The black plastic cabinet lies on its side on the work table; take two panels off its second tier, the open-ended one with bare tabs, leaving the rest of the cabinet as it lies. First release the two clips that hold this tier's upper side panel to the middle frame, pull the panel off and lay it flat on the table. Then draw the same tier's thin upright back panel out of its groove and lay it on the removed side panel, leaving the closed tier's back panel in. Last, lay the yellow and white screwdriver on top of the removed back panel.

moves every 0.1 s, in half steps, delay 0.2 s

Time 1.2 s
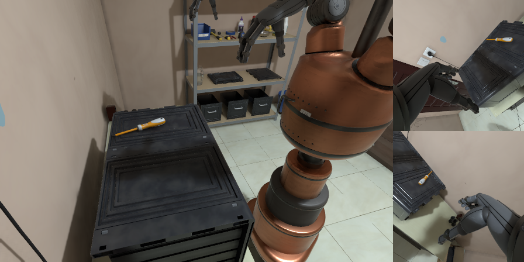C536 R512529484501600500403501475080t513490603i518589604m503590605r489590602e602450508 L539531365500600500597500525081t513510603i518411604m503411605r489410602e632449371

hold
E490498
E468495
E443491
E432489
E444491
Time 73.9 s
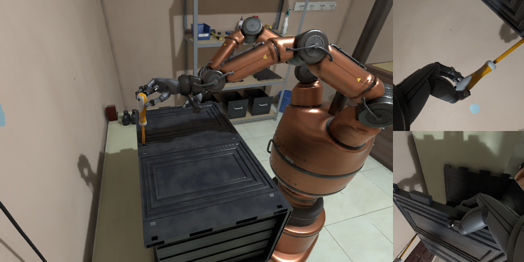C536 R490619454449500414498600501013t513521604i518546605m504547605r489546602e569548522 L464570386431523431572513432023t513480605i519444605m504444605r492464547e586540413

L501484502
hold
hold
L500498500
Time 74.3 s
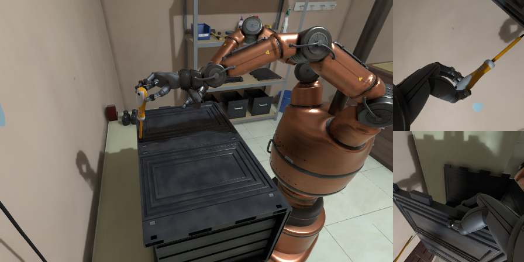C536 R490619455449500414498600501013t513521604i517547605m504547605r489546602e569547522 L465566386431523431572513432023t515480605i519444605m504445605r492464547e587538413

L500496500t500474491m501512495
L502486499502498501500
R500506508 L507476496506494500500
L519484482516486502500
L533498469528478505500
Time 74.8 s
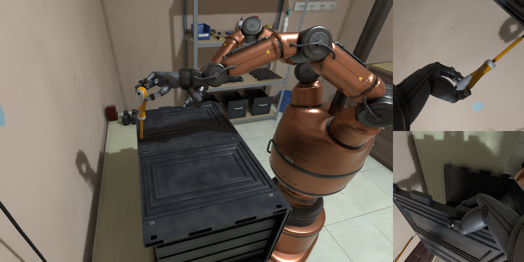C536 R490619455449500414498600501013t513521604i517547605m504547605r489546602e569547522 L465565385431523431573513432023t514480605i519444605m505445605r492464547e588537413

L539506461535472507500
L545506456540470506500
L547510456540468506500
L549512457540468506500
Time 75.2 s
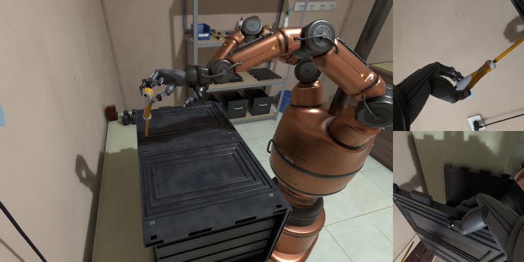C536 R490619455449500414498600501013t513521604i517547605m504547605r489546602e569548522 L471564379441534427581527447023t514480605i519444605m506444605r492464547e591534417

L549520463540468506500
L552524466540468506500
L555528471540468506500t500474491
L557530474540468506500
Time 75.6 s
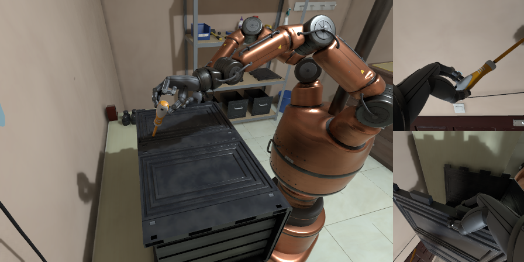C536 R490619455449500414498600501013t513521604i517547605m504547605r489546602e569548522 L482568370456554428588542478023t514480605i519444605m506444605r492464547e594533424

L556532476538468506500
L555532479540468506500
L555534486540468506500
L558534493540468506500
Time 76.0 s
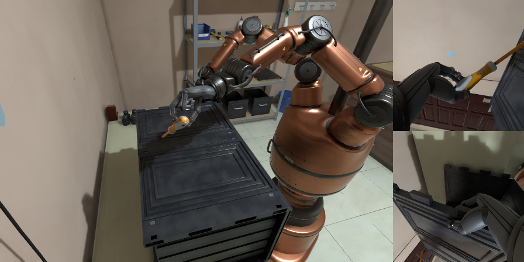C536 R490619455449500414498600501013t513521604i517547605m504547605r489546602e569548522 L495575364469572438587548513023t512480604i519445605m506444605r492464547e596535432

L557536496540468506500
L556538498540468504500
L555538502538468504500
L557540505538468506500
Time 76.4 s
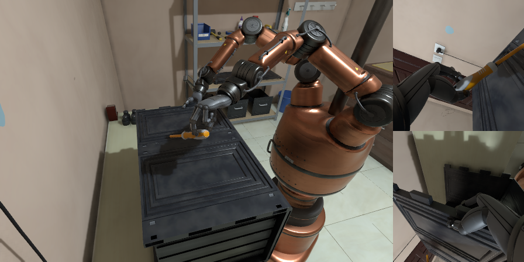C536 R490619455449500414498600501013t513521604i517547605m504547605r489546602e569548522 L508583362478587456577543546023t512480604i519445605m506444605r492464547e597540439

L553542512540468506500
L551540518540468506500e508508517
L548540521540470506500e508506517
L546540522538472506500
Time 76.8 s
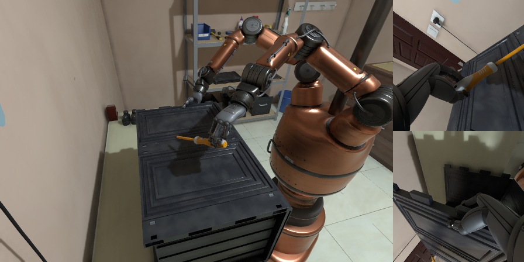C536 R490619455449500414498600501013t513521604i517547605m504547605r489546602e569548522 L520592363481596478561529574023t512480604i519445605m506444605r492464547e599542444

L540536519532474504500
L533530517526478503500
L522524512518486503500t503474491i499513496m499514494
L513522507510494501500
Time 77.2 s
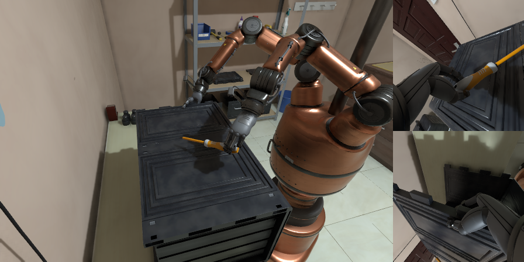C536 R490619455449500414498600501013t513521604i517547605m504547605r489546602e569548522 L530600368479598501542508590023t512480604i519445605m506444605r492464547e600543447

L505524503504498499500
L501524502
L499524502
L499522502500500500500t502480494i499509497m499511495
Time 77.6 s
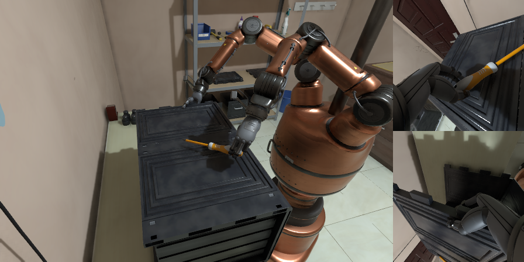C536 R490619455449500414498600501013t513521604i517547605m504547605r489546602e569548522 L533606370478597508536500593023t512480604i520445605m505444605r492464547e601542447

L500514500t501493499i499503499m500504499
Lt500501500i500499500m500499500
Lt500503500i500497500m500497500
Lt500504500i500495500m500495500
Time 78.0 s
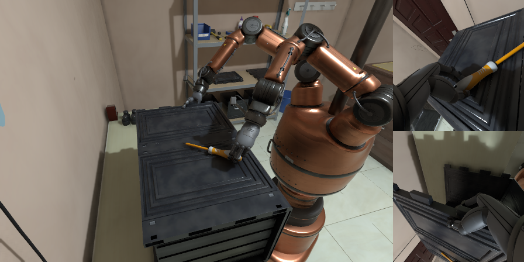C536 R490619455449500414498600501013t513521604i517547605m504547605r489546602e569548522 L533610370478597509536500593024t512480605i521444605m505443606r492464547e600542446

Lt501511499i500486499m500487499r500501504
Lt501509500i500489500m500490500r500503505
Lt501505500r500502505
Rt507545472i499479489 Li499499500m500499500r500501504
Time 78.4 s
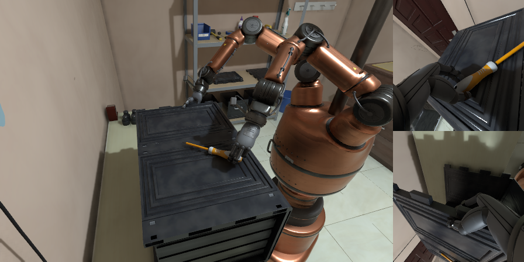C536 R490619455449500414498600501013t513521604i517547605m504547605r489546602e569548522 L533610370478597509536500593035t512485605i520438605m505437606r492464547e600542446

Lt500499500r500500504
hold
L499500502
hold
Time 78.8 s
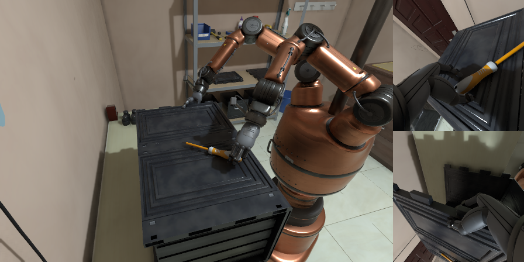C536 R490619455449500414498600501013t512521604i517547605m504547605r489546602e569548522 L533610370478597509536500593047t513491605i520431605m505431605r492466554e600542446

hold
L498482501
L498462501e509498506
L498448501e511494507
L498448499498502499500e510488501
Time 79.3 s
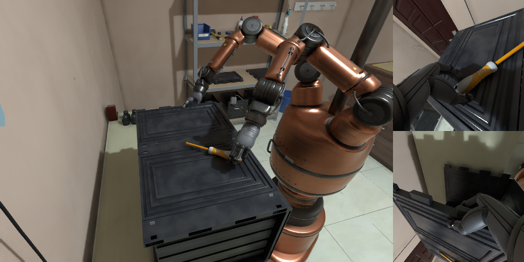C536 R490619455449500414498600501013t512521604i517547605m504547605r489546602e569547522 L533609370478597509536500593046t513490604i520432605m505431605r492466555e600542446

L493458494496508501500e508480492
L490474489494514500500e503478482
L486492482492522500500e498470468
L481504476490530499500
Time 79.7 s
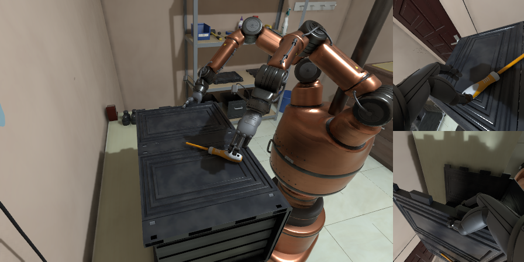C536 R490619455449500414498600501013t512521604i517547605m504547605r489546602e569548522 L532599370478597508538501592046t513490604i520432605m505431605r492466555e602540446

L480508474490532499500
L480508474490532499500
L482508475487532501500
L482508475487532501500e504458421
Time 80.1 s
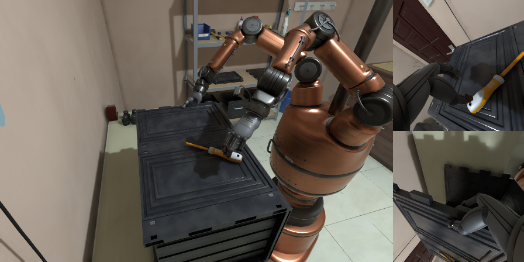C536 R490619455449500414498600501013t512521604i517547605m504547605r489546602e569547522 L529599365480598506556507583046t513490604i520432605m505431605r492466555e602532436

L482508475488532499500e503468420
L479508476488532499500e497478425
L479508476488534499500
L480508474488534499500
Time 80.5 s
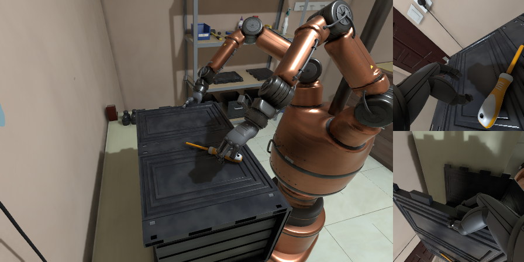C536 R490619455449500414498600501013t512521604i517547605m504547605r489546602e569548522 L525601359480598502573513567046t513490604i520432605m505431605r492466555e602523420

L480508474487532501500
L481508476487532501500
L483506479490530499500
L485506479490526499500
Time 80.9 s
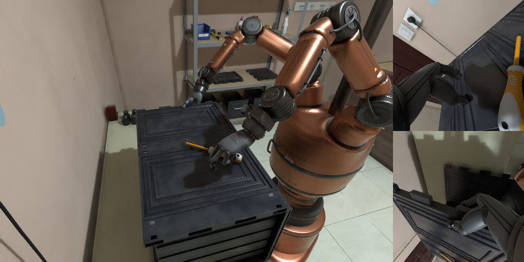C536 R490619455449500414498600501013t512521604i517547605m504547605r489546602e569547522 L521602353481598498587518546046t513490604i520432605m505431605r492466555e599523409

L490506485492518500500
L492504492496512501500
L495500497498508499500
hold
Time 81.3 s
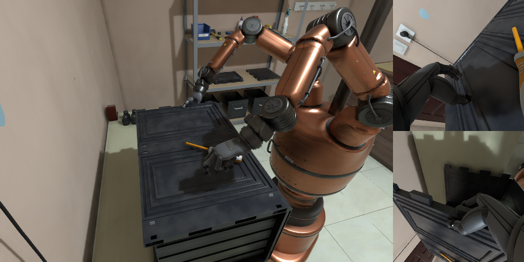C536 R490619455449500414498600501013t512521604i517547605m504547605r489546602e569547522 L518604348480598495594520527046t513490604i520432605m505431605r492466555e595526404

hold
hold
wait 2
L499500504
hold
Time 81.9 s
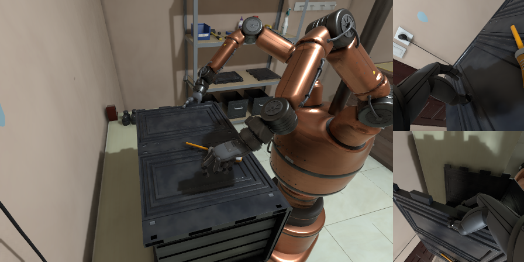C536 R490619455449500414498600501013t512521604i517547605m504547605r489546602e569547522 L517604348480598495595521524046t513490604i520432605m505431605r492466555e595527403

hold
hold
Lt504498500i501497500
Lt525485499i501486499m500491501r500501506
Lt542465488i502469493m500471500r499493528
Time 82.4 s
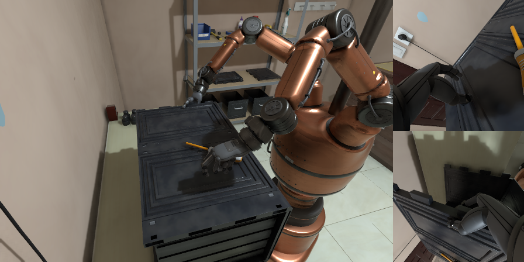C536 R490619455449500414498600501013t512521604i517547605m504547605r489546602e569547522 L517604348480598495595521524046t513490604i520432605m505431605r492466555e595527403

Lt542448474i502460484m499453490r496459545
Lt518440462i502464479m498452481r494421527
Lt496452466m498468481r495419499
Li500490491
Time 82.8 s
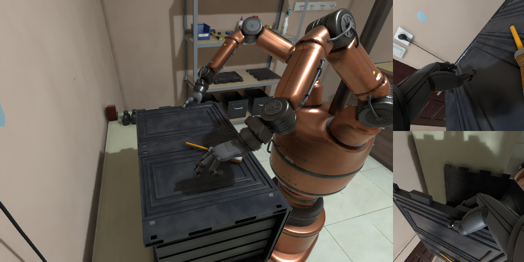C536 R490619455449500414498600501013t512521604i517547605m504547605r489546602e569547522 L517604348480598495595521524044t559452590i522397596m505395603r490448595e595527403

Lt491489493i499503502m500497496
Lt498503504i498534516m500519513r500503503
Lt497514514i496572504m501567515r502545518
Lt488523519i496575469m501590483r505582499
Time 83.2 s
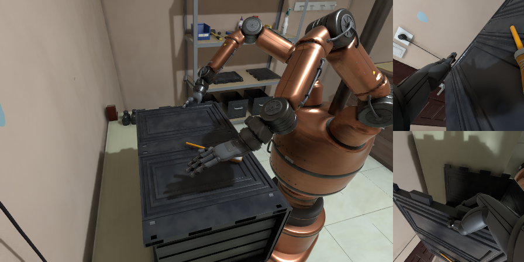C536 R490619455449500414498600501013t512521604i517547605m504547605r489546602e569547522 L517604348480598495595521524023t551415563i522385586m503374588r486380583e595527403

Lt478524517i497549455m501571453r506578464
Lt481515510r503546450
Lt489511504m500504475
Lt492512502i499500495m500500493
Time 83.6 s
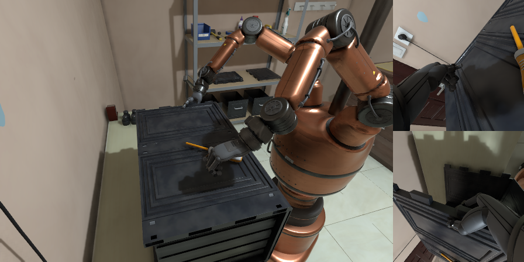C536 R490619455449500414498600501013t512521604i517547605m504547605r489546602e569547522 L517604348480598495595521524000t539433583i518465562m504466569r491466574e595527403

Lt494510501i498500497m500500497r500499495
L499506502t495510498i498499497r500499497
L499522504t499510499
L498536506t498506500
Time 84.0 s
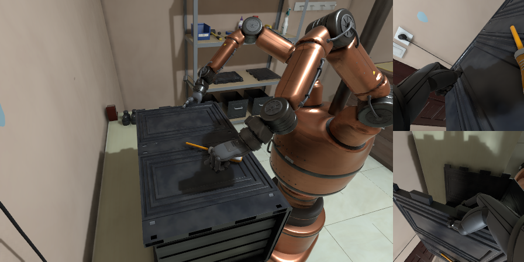C536 R490619455449500414498600501013t512521604i517547605m504547605r489546602e569547522 L517604348480598495595521524000t533437586i517465555m504467554r492469551e595527403

L498544506t499502500
L498542506t498502500
L498536506t499501500i500501500
L499524504t499500500i501501500
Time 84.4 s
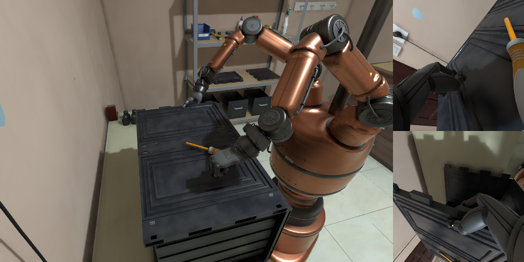C536 R490619455449500414498600501013t512521604i517547605m504547605r489546602e569547522 L517612349480598495595520524000t530445586i516463553m505467554r492468549e592530404

L499510502
hold
hold
L499502502
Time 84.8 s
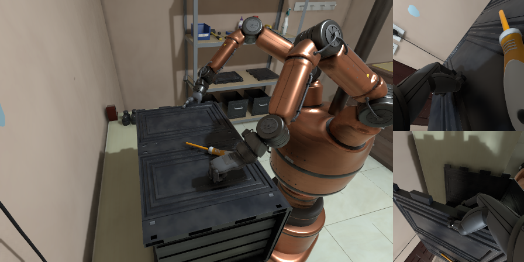C536 R490619455449500414498600501013t512521604i517547605m504547605r489546602e569547522 L517616349480598495595521524000t529445586i517464553m505467554r492468549e589533404

L499506502
L499510502
L500510500
Ri499480490r502489495 L500510500
L499510502
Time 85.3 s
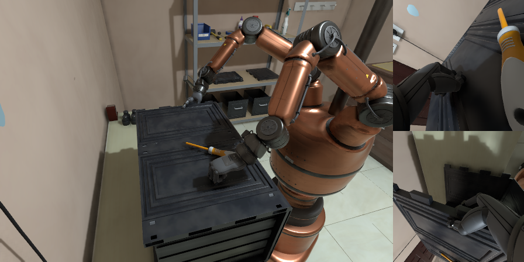C536 R490619455449500414498600501013t512521604i517547605m504547605r489546602e569547522 L517618349480598495595521524000t529445586i517464553m505467554r492468549e589534405

L501512498
L500510492t499501501
L502510486t499502502
L502510484t498503502
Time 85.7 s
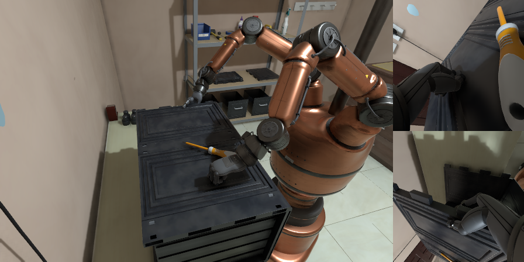C536 R490619455449500414498600501013t513521604i518547605m504547605r490546603e569548522 L517618349480598495595521524000t530443584i517464553m505467554r492468549e588535404

L505510483t498503503
L505510483t498504504
L504510485t497504504
Lt497505505
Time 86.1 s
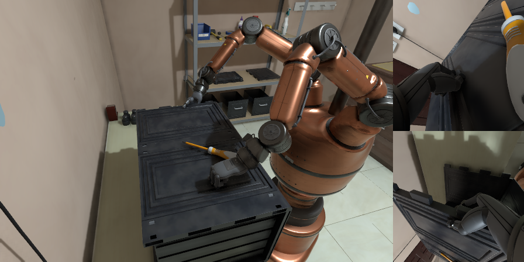C536 R490619455449500414498600501013t513521604i518547605m504547605r490546603e569548522 L517619346479598495595521524000t530443583i517464553m505467554r492468549e588535402

hold
Lt497506505
Lt497506506
R497506510 Lt497507506
R496506514
R496506515 Lt497507506
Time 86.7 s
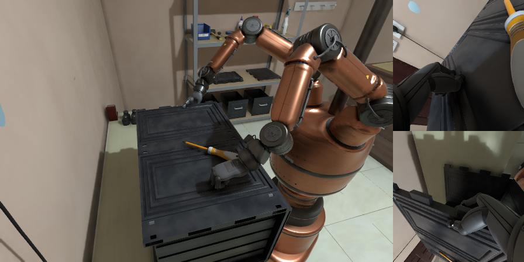C536 R490619455449500414498600501013t513521604i518547605m504547605r490546603e569548522 L518618345479598495595521524000t529443584i517464553m505467554r492468549e588535401

R495506519
R494506523 L501510498t497507506
R496502515 Lt497508506
R496502515
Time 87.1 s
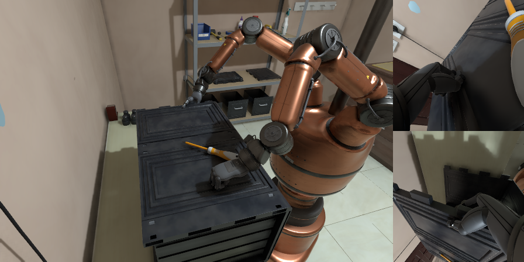C536 R490619457449500414498600501013t513521604i518547606m504547605r490547603e569548522 L518618345479598495595521524000t529444585i517464553m505467554r492468549e588535401

R497502510
hold
R501496498 L503510497
Ri498477489m500489494r501490495
